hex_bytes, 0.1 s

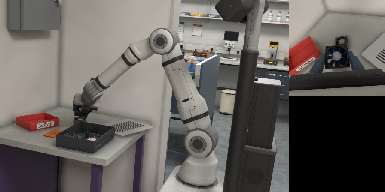R -261 441 1652, -33 59 74, 95 19 26, 59. Camera 544, 2 21 98, 100 -8 0

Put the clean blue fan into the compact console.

78184E75472F80486A8D2
